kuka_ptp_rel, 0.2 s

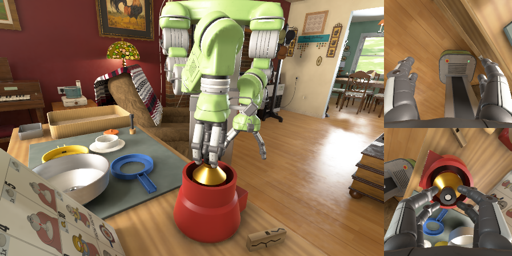R joints -21 47 22 49 106 164 139, 625 7 180, 0 0 -100, 98 -21 0, 36, tips 18 -26 147, 18 26 147, -18 26 147, -18 -26 147. L joints -15 -46 80 81 114 155 -142, 368 123 73, 0 0 -100, 0 -100 0, 126, tips 18 74 147, 18 -74 147, -18 -74 147, -18 74 147. Torso joints 635. Base. Camera 1036 13 395, -93 -11 -34, -13 99 4

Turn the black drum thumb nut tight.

R: PTP_REL {A1 0.00, A2 -1.20, A3 3.67, A4 -3.41, A5 3.33, A6 -3.54, A7 -17.47}
R: GRIP(35.1)
R: SET_index({index_x 0.0, index_y -1.0, index_z -0.1})
